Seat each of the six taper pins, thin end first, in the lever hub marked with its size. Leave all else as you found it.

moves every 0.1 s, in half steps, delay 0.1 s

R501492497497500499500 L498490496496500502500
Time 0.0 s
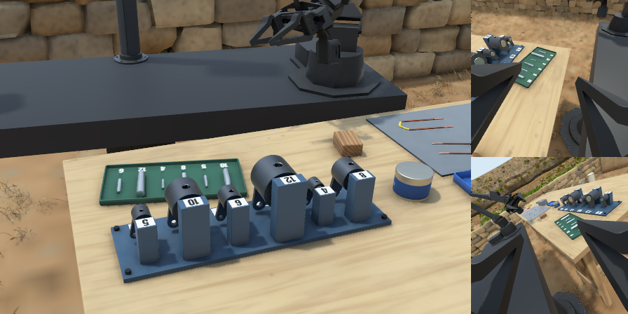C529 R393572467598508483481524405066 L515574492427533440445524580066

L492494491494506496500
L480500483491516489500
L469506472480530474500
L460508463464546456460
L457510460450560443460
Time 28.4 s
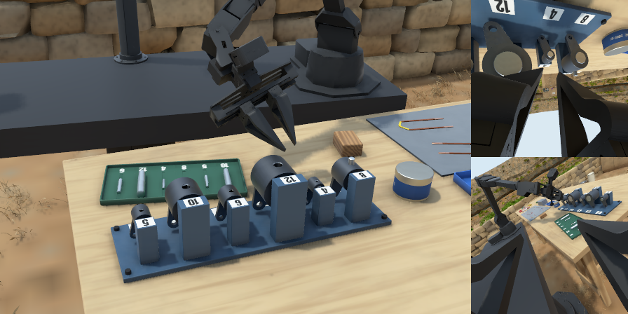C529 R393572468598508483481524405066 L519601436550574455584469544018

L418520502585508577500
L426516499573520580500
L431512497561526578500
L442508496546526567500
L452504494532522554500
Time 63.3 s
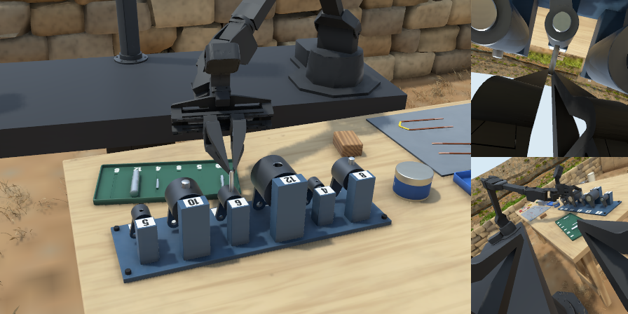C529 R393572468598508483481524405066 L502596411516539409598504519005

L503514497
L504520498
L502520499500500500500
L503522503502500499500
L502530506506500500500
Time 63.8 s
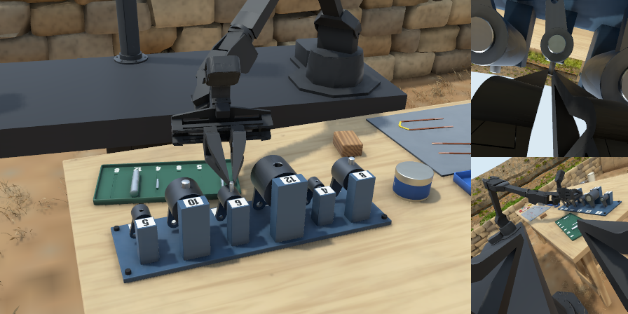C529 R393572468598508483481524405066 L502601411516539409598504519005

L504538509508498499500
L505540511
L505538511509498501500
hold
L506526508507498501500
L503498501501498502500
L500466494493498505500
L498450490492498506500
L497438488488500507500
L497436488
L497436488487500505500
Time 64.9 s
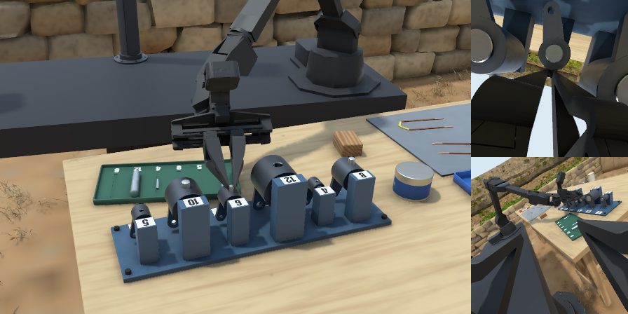C529 R393572468598508483481524405066 L502602412516539410598504519005

hold
hold
L497436488489500505510
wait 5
L498432486
L499424483
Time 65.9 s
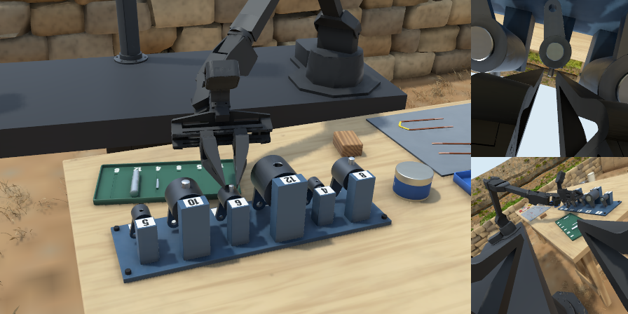C529 R393572468598508483481524405066 L502602412516539409598504519015

L500414480
L502412480
L503418481
hold
hold
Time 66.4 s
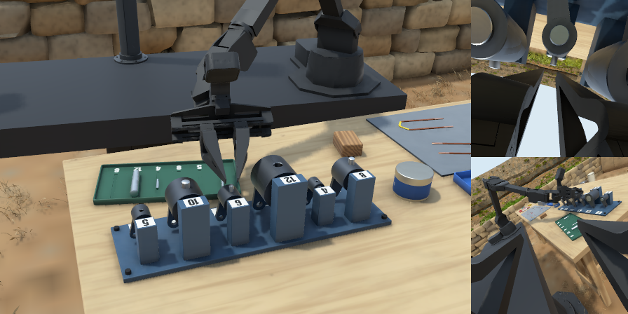C529 R393572468598508483481524405066 L502598410516539409598503519015

L499438487
hold
hold
L500440489490500507484
L500440489
hold
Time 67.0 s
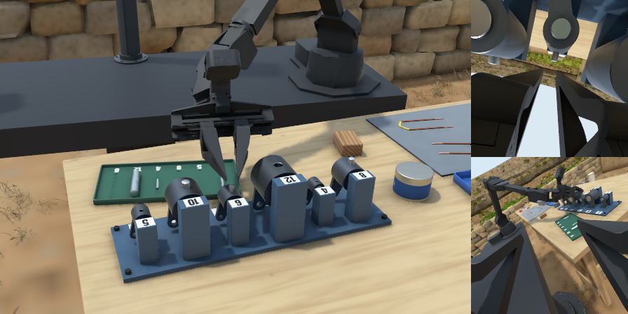C529 R393572468598508483481524405066 L502597410516539409598504519000

hold
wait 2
L500470494493498503500
L499498498494500500500
L501514502498500501500
L502534506504500498500
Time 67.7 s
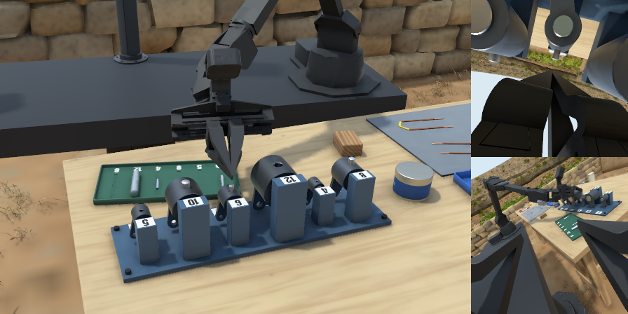C529 R393572468598508483481524405066 L502598410516538409598505519000

L504540509508500499500
L507544510508498499500
L507548510
L505542511
L502518506504498500500
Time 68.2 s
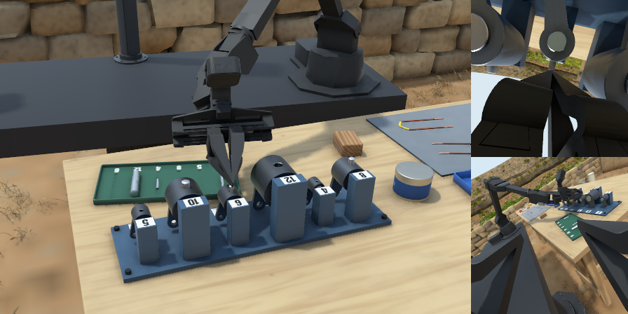C529 R393572468598508483481524405066 L503600410517538409598504519000

L500494500499500503500
L499490498
hold
L497490499
hold
L497484499
L495464504495500504500
L492442512493502505500
L490430528495506498500
L485422541498510490514
L482426549506518469500
L482438551515524448500
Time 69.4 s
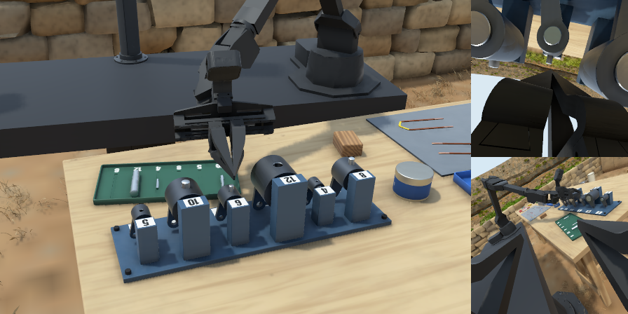C529 R393572468598508483481524405066 L502597414516539409599498516014

L483446548524530429500
L484450544529536420500
L483456542535542418500
L482460540538548421500
L481464538539552423500
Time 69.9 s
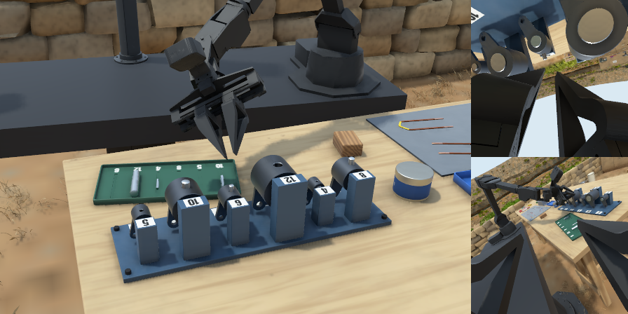C529 R393572468598508483481524405066 L500596424519551416582444484014

L482464536541556426500
L484464533540560431500
L486464530543564436500
L486466530542570441500
L486468528542574445500
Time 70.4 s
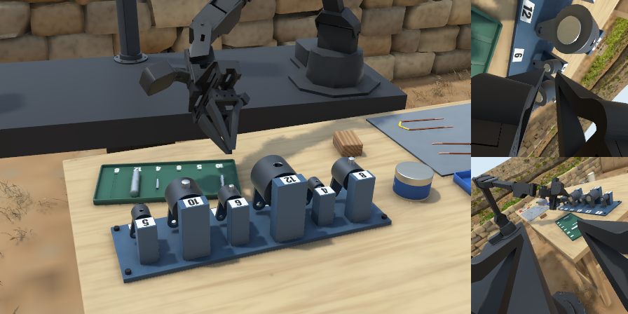C529 R393572468598508483481524405066 L499599432519569430523427435014

L485470526540578451500
L487470525540582457500
L488472523538586462500
L488476523538590467500
L489492524538592471500
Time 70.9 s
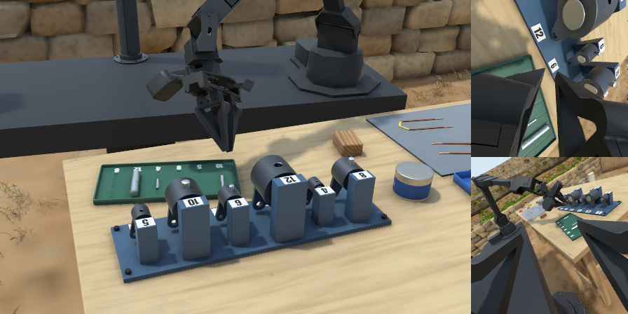C529 R393572468598508483481524405066 L497603440512584448452459423014

L487506525537596475500
L486512523535596481500
L485514521531592487500
L488516518526578494500
L488512514519560499500
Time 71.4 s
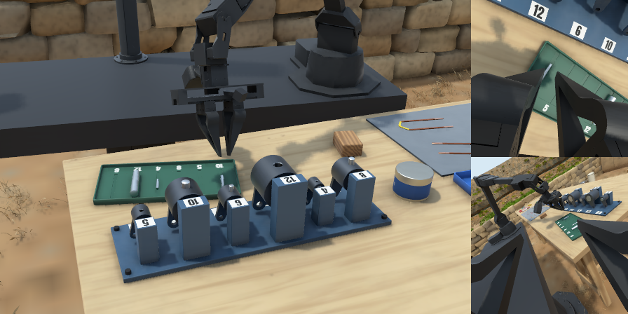C529 R393572468598508483481524405066 L495608447501595470406491468014

L492508506512538502500
L491506499507522501500
L493500494
hold
hold
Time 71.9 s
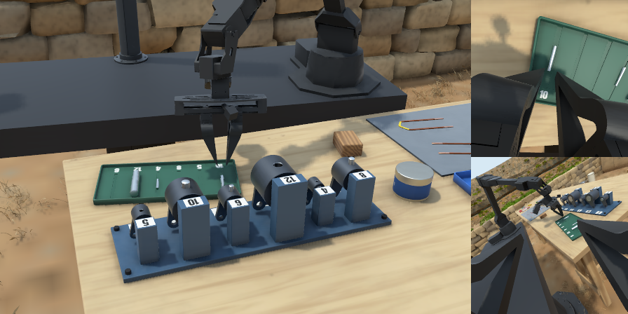C529 R393572468598508483481524405066 L494614450496598480401494490014

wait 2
L497496493
L498512496496498502500
L499522498
L502524499
L499518498
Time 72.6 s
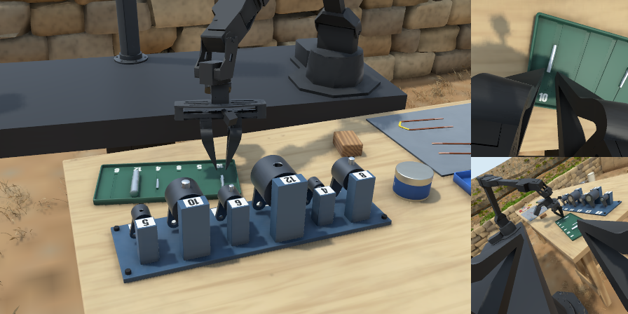C529 R393572468598508483481524405066 L494617450496598480401494490014

L498510496
L498502496
hold
hold
L499498498498498501486
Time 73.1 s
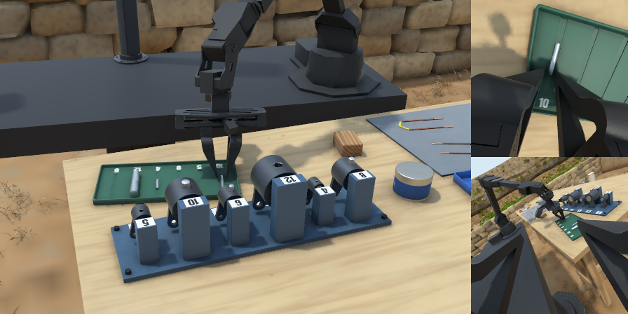C529 R393572468598508483481524405066 L494619450496598479401494490014

hold
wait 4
L498470496494500502500
L495442493490500507500
L488418497484498509500
L479392496479494513500
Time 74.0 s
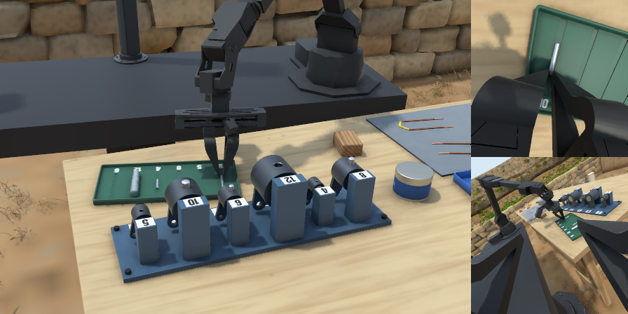C529 R393572468598508483481524405066 L494618450496598479401494489004

L466378486471474519500
L457380475466452523500
L454400463464428528500
L454418452462412533500
L454422443458406539500
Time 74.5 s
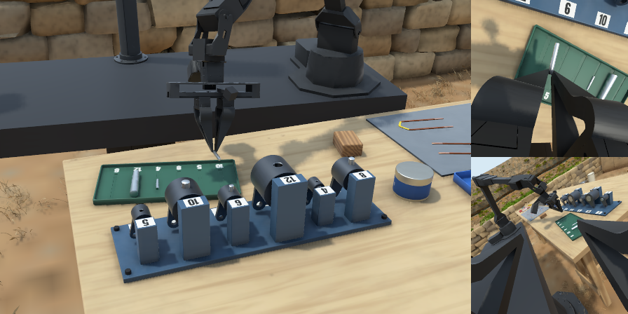C529 R393572468598508483481524405066 L490604447496593463411480460004

L455428441459404546500
L458438442458408550500
L462442440457410557500
L461444438455414563500
L463444438453418568500
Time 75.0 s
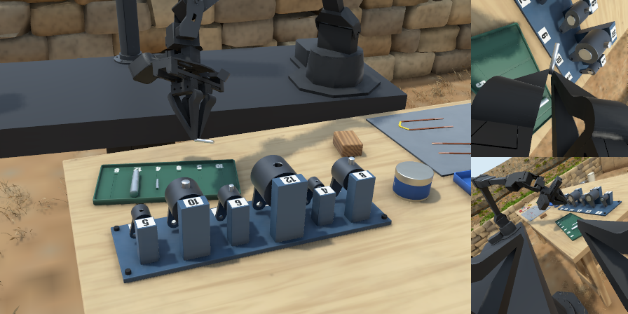C529 R393572468598508483481524405066 L483596437503579439468443424004

L462446436452422572500
L462448436452428577500
L462450436452432581500
L463452433452438586500
L468454429451442590500
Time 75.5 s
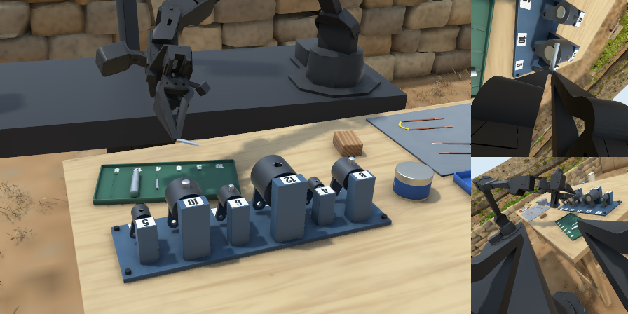C529 R393572468598508483481524405066 L478591426507561421545427448004

L473456425450446593500
L474458422452452596500
L477462421452456596500
L481468419455466589500
L487474423461472577500
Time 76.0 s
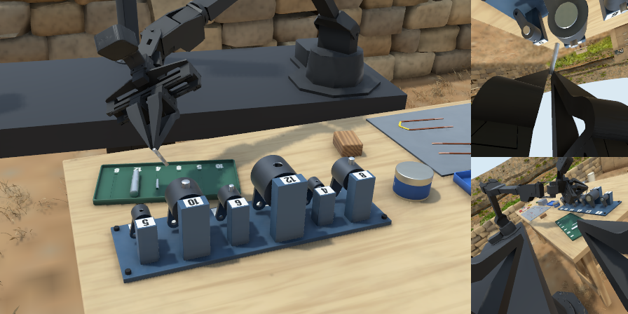C529 R393572468598508483481524405066 L473589412507539408594468493004

L492480430468482559500
L497484441474486541500
L499484452480492526500
L500482465
L501476476
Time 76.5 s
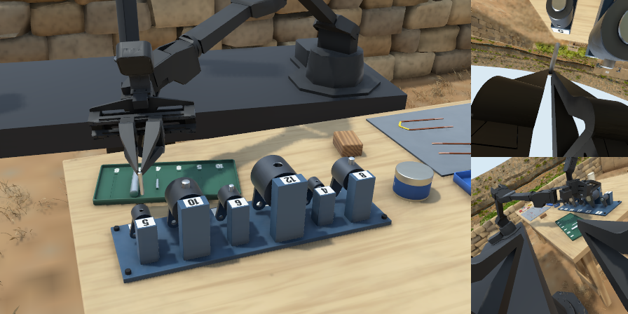C529 R393572468598508483481524405066 L472592402507527404600500508004

hold
hold
hold
hold
L504476494494498502500
L505486496
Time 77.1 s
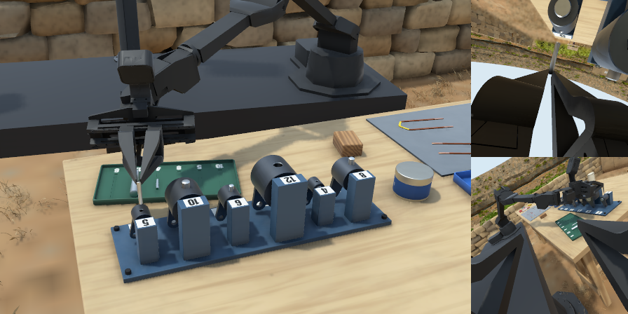C529 R393572468598508483481524405066 L472593400507526404600501508004

L505490496
L505490496
hold
hold
hold
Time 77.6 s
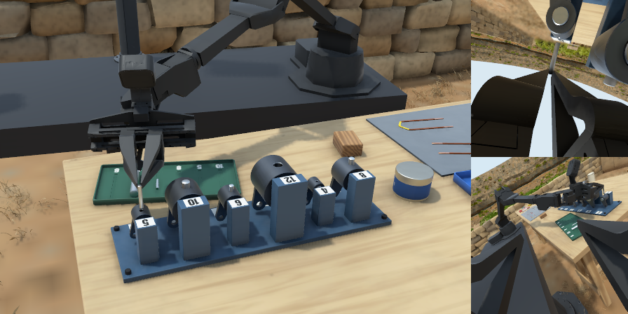C529 R393572468598508483481524405066 L472595400508526404600501508004

L502482495496498506500
L500482496495498509500
L500482496495498509500
L500480496496498506500
L500480496497500499500
L500482496498500494500
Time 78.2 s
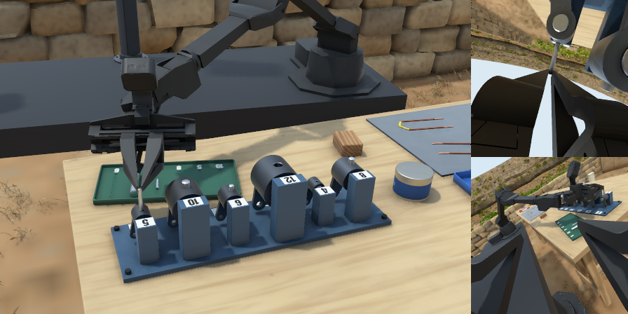C529 R393572468598508483481524405066 L472597400508526404600504509004

L500480496497500499500
L500478496496498506500
L500476496
L500476494495498504500
hold
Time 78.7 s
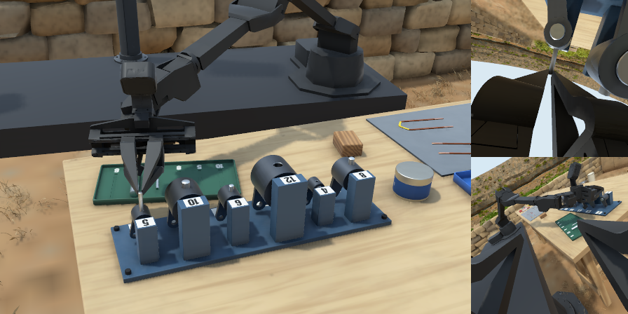C529 R393572468598508483481524405066 L472598400508527404600503509004

L500474494
hold
L500468494494500502500
hold
L500470494
L498478494496500502500
L496490495497498499500
L498508496499498498500
L502522499502498499500
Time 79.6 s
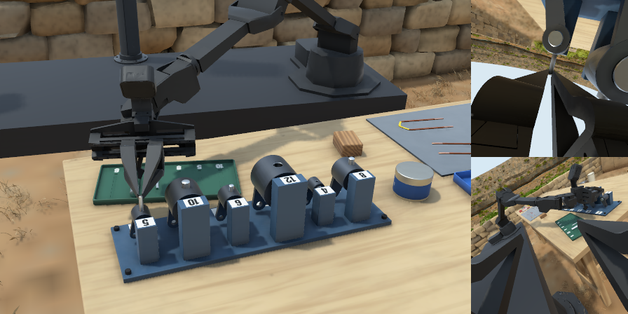C529 R393572468598508483481524405066 L472600400509528404600502509004

L505532502504498500500
L507542506506498500500
L507540506508498499500
L507540506
hold
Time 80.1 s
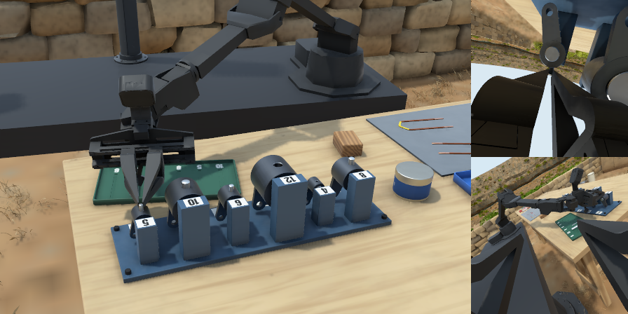C529 R393572468598508483481524405066 L472603400509528404600501509004

L506530504506498500500
L504492498499498503500
L500456494493498505500
L498434490490498507500
L495418489488500507500
L495416489486500508500
hold
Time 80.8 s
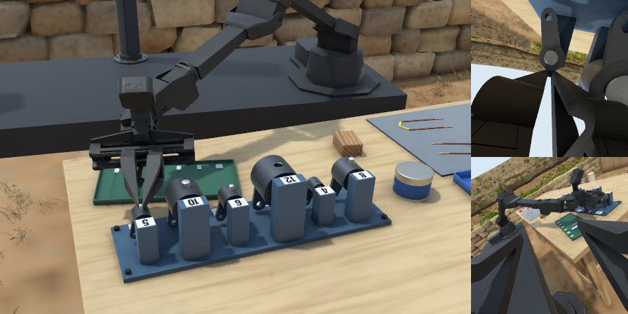C529 R393572468598508483481524405066 L472603401509529405599501510004

L495414489
hold
hold
L495416489487500505510
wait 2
L496422491488500507500
hold
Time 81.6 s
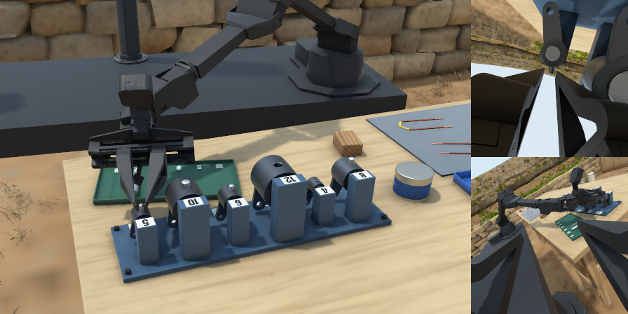C529 R393572468598508483481524405066 L471602400509528404600501510014

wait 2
L494422502490502507500
L491420515493502505500
L490414539501502502500
L488412564512498502500
L483418594531490506500
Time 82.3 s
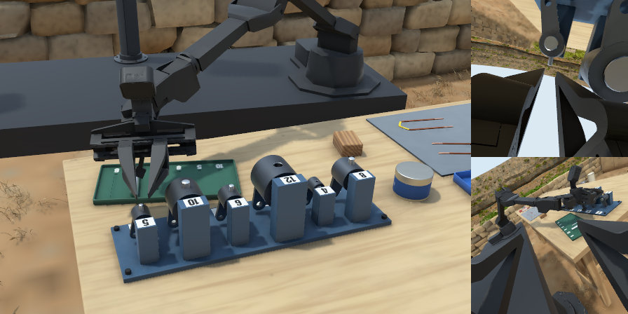C529 R393572468598508483481524405066 L472599404510531406599499510014

L481430614555482516500
L482454623579482523500
L485482624599486530500
L485508613608496535500
L484524600605506538500
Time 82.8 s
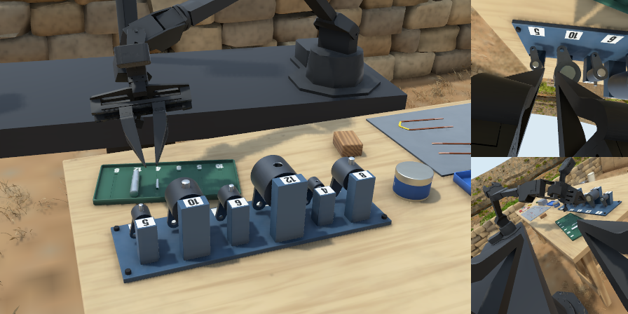C529 R393572468598508483481524405066 L470602428514578439598496517014

L487524577587510537500
L488522555568510532500
L490522533544508523500
L488514518525506513500
L490500507
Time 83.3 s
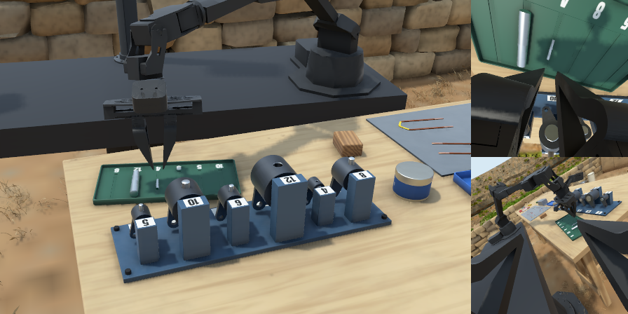C529 R393572468598508483481524405066 L469611441497598482599506511014

L491490499
hold
hold
L496494495
L497510497498502505500
L496520500497500503500
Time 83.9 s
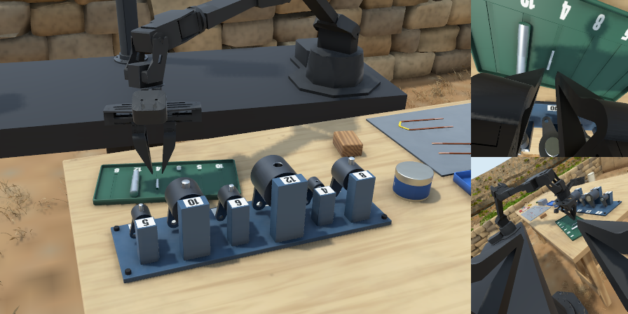C529 R393572468598508483481524405066 L468614441495599484599507511014

L496518500
L497514497
L495508498
L495500498
hold
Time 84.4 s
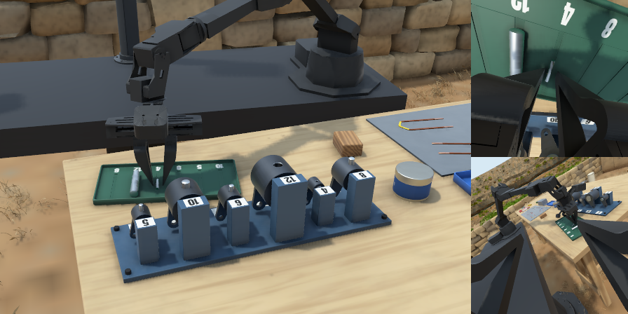C529 R393572468598508483481524405066 L468619442495599484599507511015

hold
L496492500498500501485
hold
L496492500
hold
hold
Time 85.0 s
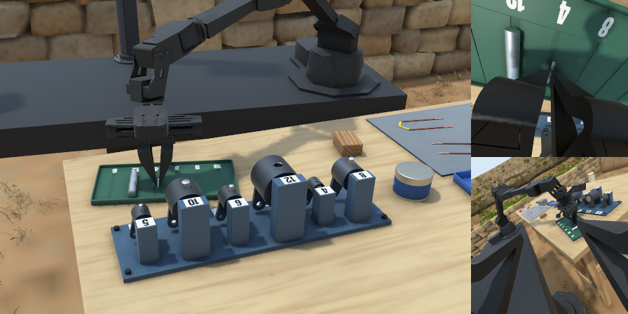C529 R393572468598508483481524405066 L468619442495599484599507511003

hold
L492460497493500505500
L495432493491500508500
L513410495489500509500
L541396494489498509500
L586400494
L630422493
L638450494493496505500
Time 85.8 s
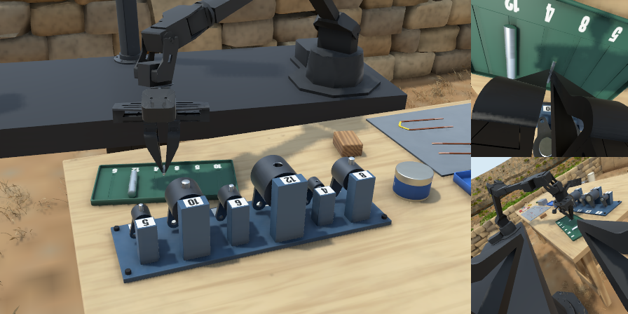C529 R393572468598508483481524405066 L475611443493598482599509510003

L622474496497496503500
L581502503500496500500
L542518506502498499500
L517510504502500499500
L504496500
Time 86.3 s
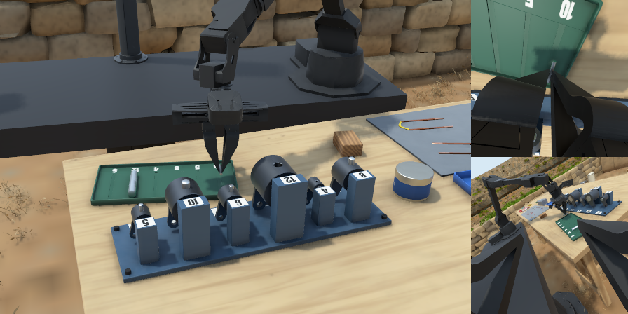C529 R393572468598508483481524405066 L495614444495599485599507513003

hold
hold
L498494494496500502500
L493498494496500500500
L491502495
L492506497
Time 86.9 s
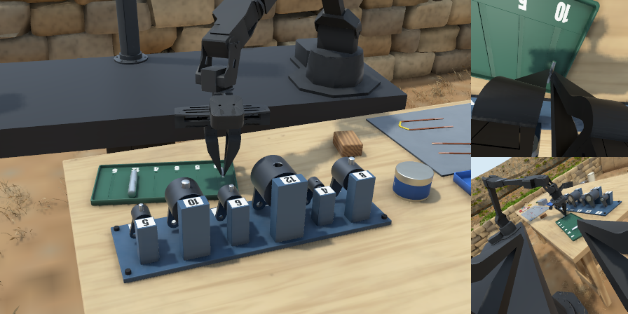C529 R393572468598508483481524405066 L495616444496599485599506513003

L490506498
L490506498
L493504499
hold
hold
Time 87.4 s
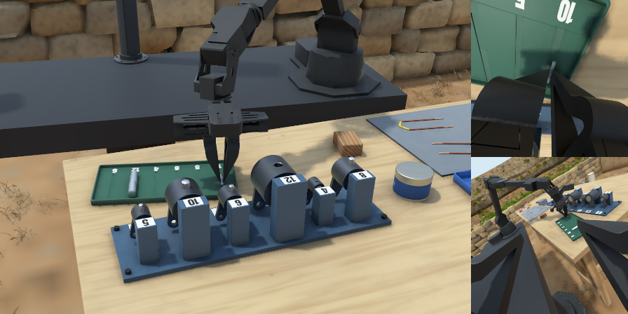C529 R393572468598508483481524405066 L494619444496599484599506513003

hold
L493490499498500501510
L493490499498500501509
hold
hold
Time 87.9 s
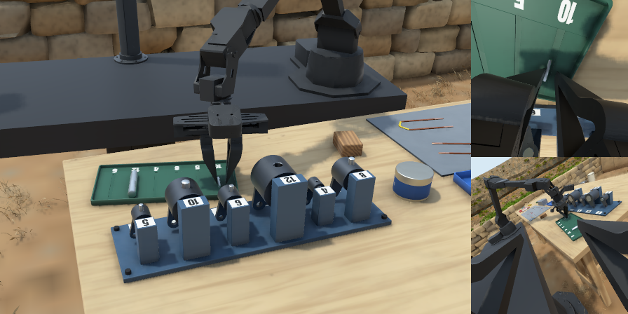C529 R393572468598508483481524405066 L494619444496599484599506513012

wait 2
L491464495493500505500
L492436491490500507500
L492406486489500509500
L493382479494500511500
L495398474515502511500
L498428468537502510500
